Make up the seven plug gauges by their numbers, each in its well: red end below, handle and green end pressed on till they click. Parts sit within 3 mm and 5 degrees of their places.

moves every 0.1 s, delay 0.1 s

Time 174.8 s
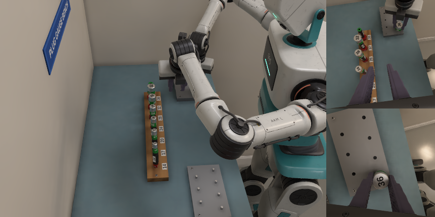C540 R535738564505599513594500465035e569645615 L509687500497587550600500506031e536647397

R479478496
R470475494e488487486
R464473492e485486482
R462472492e484489481
R461474493e483491479
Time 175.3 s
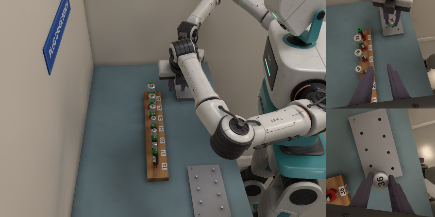C540 R522725562506599513594499465035e564639610 L509688500497587550600500506031e536647397

R460477493e482493477
R458479492e481495475
R457483492e480498472
R458487492e480501471
R464493493e482504473
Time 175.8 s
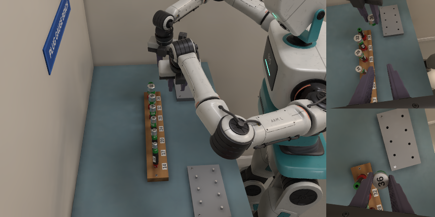C540 R500713557506599513594499465035e553636596 L509687500497587550600500506031e536647397

R471498495e486505477
R480501497e491505484
R488502498e494503490
R494500499
hold
